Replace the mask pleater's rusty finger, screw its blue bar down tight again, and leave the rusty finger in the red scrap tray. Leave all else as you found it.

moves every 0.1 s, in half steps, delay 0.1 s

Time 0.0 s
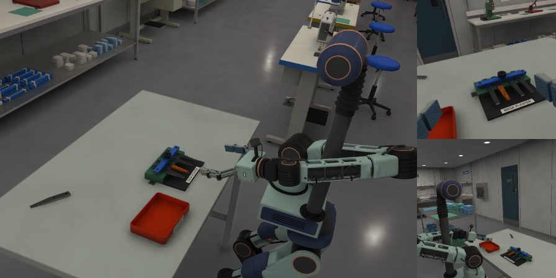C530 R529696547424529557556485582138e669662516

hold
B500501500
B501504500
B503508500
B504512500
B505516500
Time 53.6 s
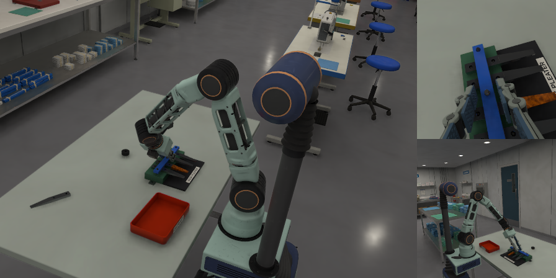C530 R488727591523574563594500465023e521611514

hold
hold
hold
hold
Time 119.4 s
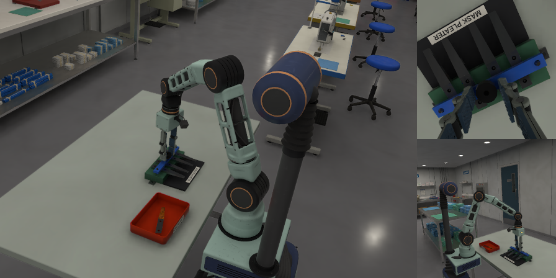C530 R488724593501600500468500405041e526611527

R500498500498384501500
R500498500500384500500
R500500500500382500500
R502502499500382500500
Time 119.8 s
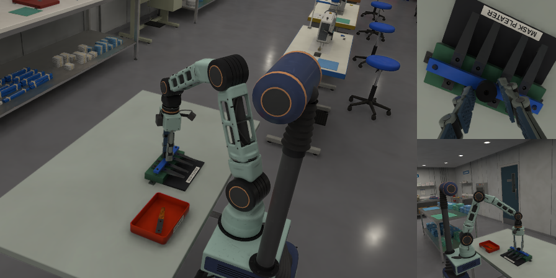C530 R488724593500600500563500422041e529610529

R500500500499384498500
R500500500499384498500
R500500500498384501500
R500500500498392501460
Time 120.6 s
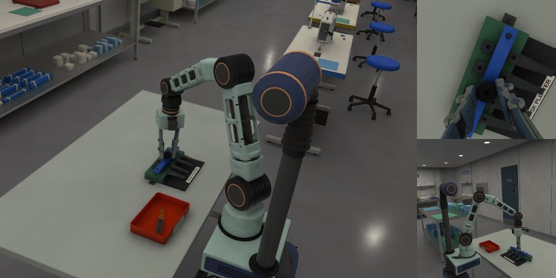C530 R488724593500600500595500532031e532610531

hold
hold
hold
R500500500500550500500
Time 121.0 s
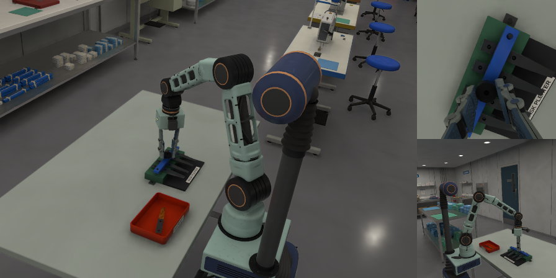C530 R488724593500600500595500532030e532610531

R500500500500600500500
R500500500502616499500
R500500500502618499500
R500500500502618499500
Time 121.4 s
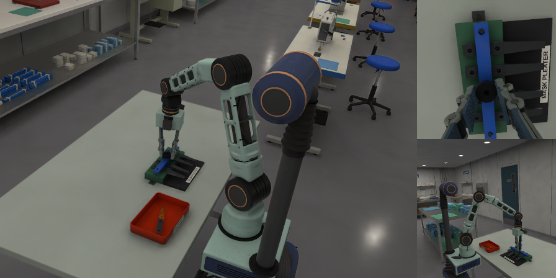C530 R488724593500600500588500453030e530610530

R500500500502620499500
R500500500502616499500
R500500500502618499500
R500500500502618499500
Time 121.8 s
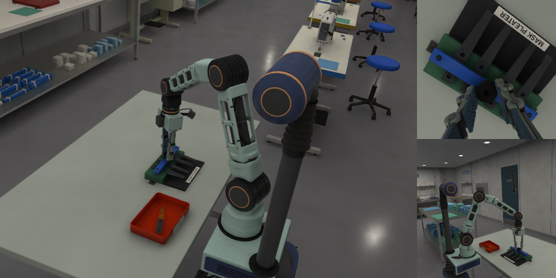C530 R488724593500600499529499404030e527611528

R500500500502618499500
R500500500502618499500
R500500500502618499500
R500500500502618499500
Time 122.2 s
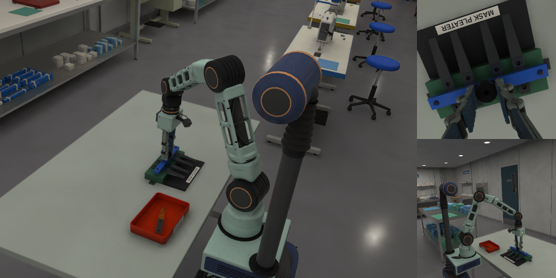C530 R488724593499600499435499424030e524611526

R499500498502618499500
R499500498501616497500e474506481
R499500498501618497500
R499500498501618497500
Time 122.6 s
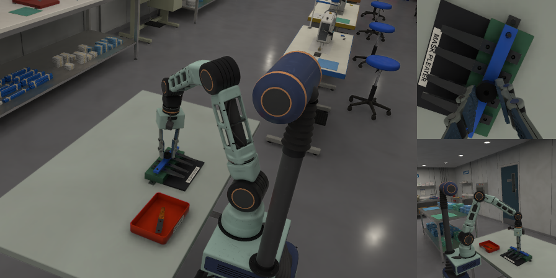C530 R488724593499600499400499493030e520612523

R499500498501618497500
R499500498501618497500
R499500498501618497500
R499500498501616497500
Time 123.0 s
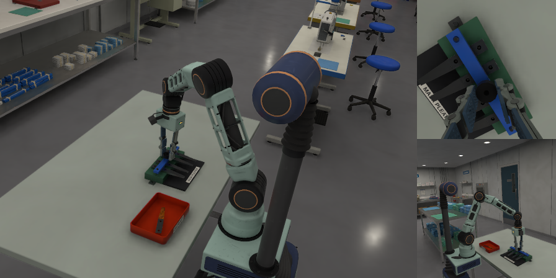C530 R488724593499600500432499573030e515614519

R499500498501618497500
R499500498501618497500e454522477
R499500498501616497500
R499500498501618497500
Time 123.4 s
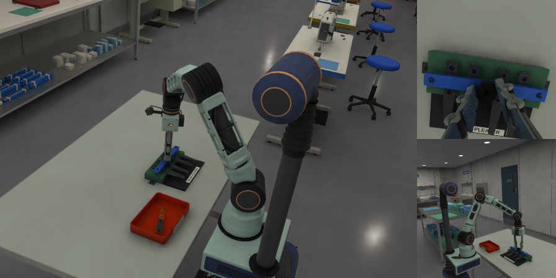C530 R488724593499600500526500597030e507618515

R499500498499610498510
R499500498499568498500
R499500498501522497500
hold
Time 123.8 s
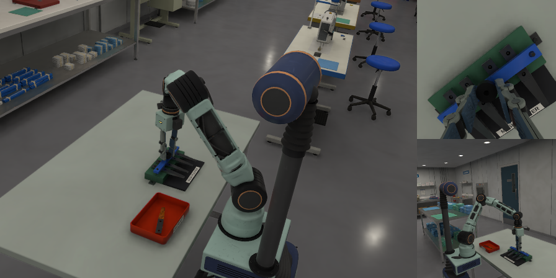C530 R487725593500600500571500570039e500622512

R500498500500500500500
hold
hold
R500498500498452501500
